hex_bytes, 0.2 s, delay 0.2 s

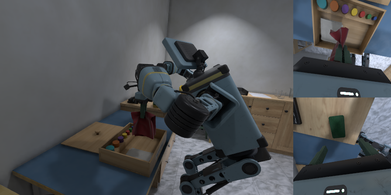R 127 261 1225, 0 100 1, 99 0 12, 100. L -3 259 658, -1 100 2, 35 -1 94, 4. Base. Camera 462, 1 25 97, 100 -5 0

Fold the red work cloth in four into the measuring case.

800800800800800800184800800800800800800FFF800800800
